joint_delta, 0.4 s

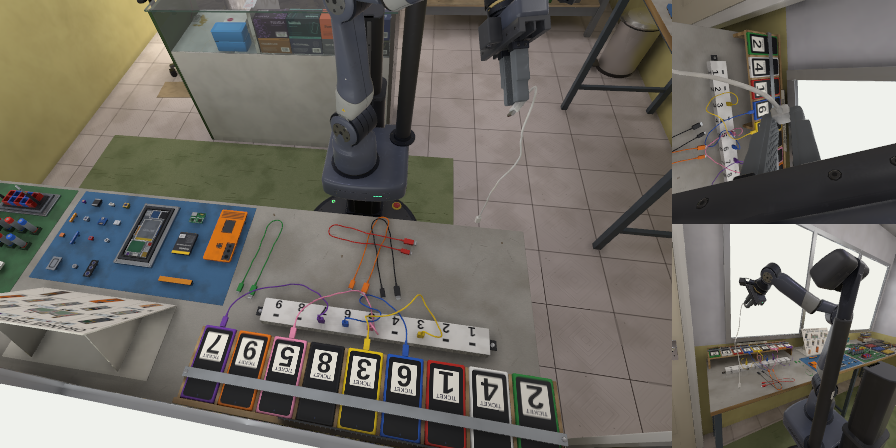R joints -59 5 55 -35 80 -56, 393 309 524, 77 18 -62, 58 23 78, 15. Torso joints 463. Base. Camera 891 130 908, -52 -14 -84, -14 99 -8

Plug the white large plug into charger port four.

R500500500500500500486 B500500500
